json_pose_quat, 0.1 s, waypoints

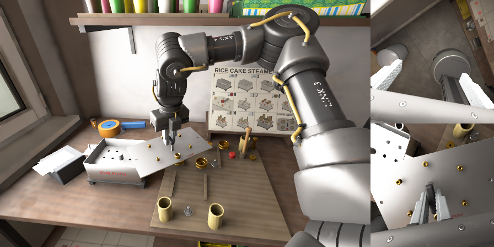R 536 -268 190, 14 -1 -99, -6 -100 0, 14. L 361 395 281, 0 0 -100, 10 -99 0, 110. Base. Head -34 32. Camera 125 -51 540, 70 -48 -53, -56 -83 0
{"right": {"position": [0.536, -0.268, 0.190], "rotation": [0.001, 0.997, -0.029, 0.070], "gripper": 0.014}, "left": {"position": [0.361, 0.395, 0.281], "rotation": [0.001, -0.999, -0.052, 0.001], "gripper": 0.110}, "base": [0.000, 0.000, 0.000], "head": [-0.600, 0.553]}

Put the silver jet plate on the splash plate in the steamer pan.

{"right": {"position": [0.589, -0.214, 0.196], "rotation": [0.011, 0.986, -0.150, 0.069], "gripper": 0.000}, "left": {"position": [0.361, 0.395, 0.280], "rotation": [0.001, -0.999, -0.047, 0.000]}, "head": [-0.591, 0.556]}
